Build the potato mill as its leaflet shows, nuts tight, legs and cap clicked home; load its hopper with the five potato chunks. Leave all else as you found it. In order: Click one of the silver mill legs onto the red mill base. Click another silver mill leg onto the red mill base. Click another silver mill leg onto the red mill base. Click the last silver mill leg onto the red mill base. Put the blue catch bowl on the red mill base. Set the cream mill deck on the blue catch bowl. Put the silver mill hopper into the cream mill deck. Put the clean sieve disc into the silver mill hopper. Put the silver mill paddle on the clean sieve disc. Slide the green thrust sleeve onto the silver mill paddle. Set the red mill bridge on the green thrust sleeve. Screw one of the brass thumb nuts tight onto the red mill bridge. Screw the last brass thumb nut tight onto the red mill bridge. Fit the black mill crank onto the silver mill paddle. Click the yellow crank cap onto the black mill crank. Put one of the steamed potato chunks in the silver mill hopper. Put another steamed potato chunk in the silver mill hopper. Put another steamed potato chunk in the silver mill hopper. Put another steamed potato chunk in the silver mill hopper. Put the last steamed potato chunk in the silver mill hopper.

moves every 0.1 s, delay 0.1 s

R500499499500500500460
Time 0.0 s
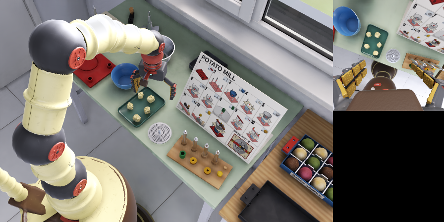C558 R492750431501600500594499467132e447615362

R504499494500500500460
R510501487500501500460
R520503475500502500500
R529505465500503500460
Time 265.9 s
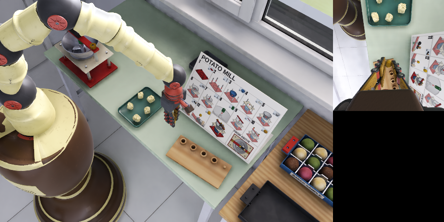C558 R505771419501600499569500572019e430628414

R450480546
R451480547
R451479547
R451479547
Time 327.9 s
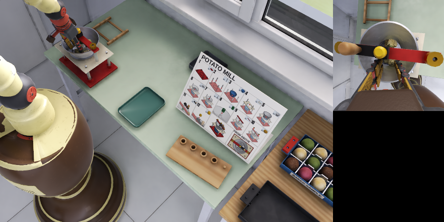C558 R399766511503597524581512442037e381616433

hold
R500490497
R500481494
R500468491
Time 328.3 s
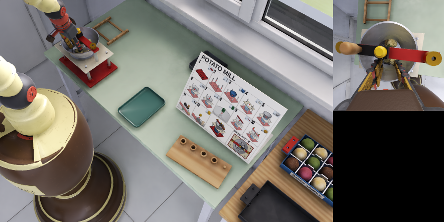C558 R399763510503597524581512442037e380615429

R499461488500500501540
R495454486496503501540
R491453483490506501540
R488455483486508502540
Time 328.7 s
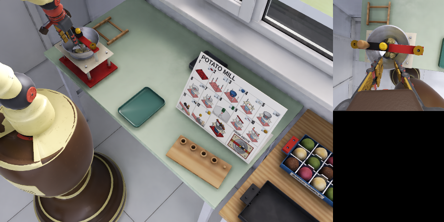C558 R396746504503598519578510439037e376610415

R487460484484509503540
R488470486486508503540
R492479490490505502537
R496489493
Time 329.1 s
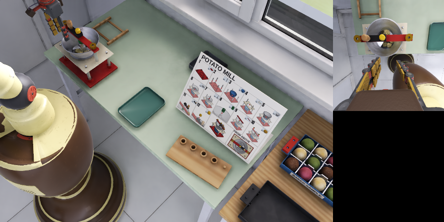C558 R392734499501600502572501430060e375608412

R499495497498501501500
hold
hold
hold
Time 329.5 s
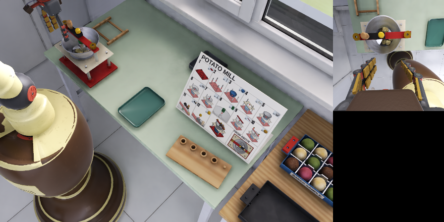C558 R391733499500600500571500430080e375608412

hold
hold
hold
hold
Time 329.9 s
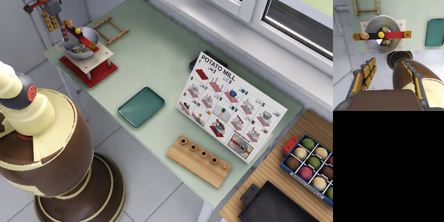C558 R391733499500600500571500430080e375608412

hold
hold
hold
hold
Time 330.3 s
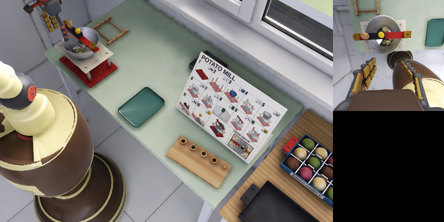C558 R391733499500600500571500430080e375608412

done
